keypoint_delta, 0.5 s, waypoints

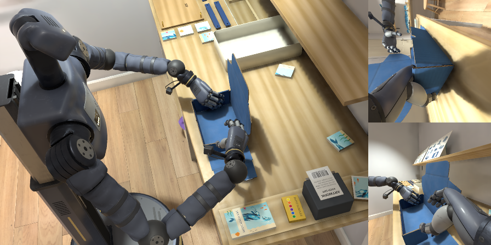R -5 1106 901, -37 64 67, 53 -45 72, 58, tips 15 9 124, 21 82 125, 4 82 125, -12 82 121, -27 84 109. L -18 1213 1155, 73 67 15, -21 2 98, 13, tips 15 -30 125, 21 -60 125, 4 -56 126, -13 -55 122, -27 -55 109. Base. Camera 2030, -10 75 66, 99 13 0

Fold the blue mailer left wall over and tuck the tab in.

R516469533538540440495553458t500503500i500500500r500500500l500500500 L500500500501501495499501504t500498500i500500500m500501500r500502499l500500500 B500500500
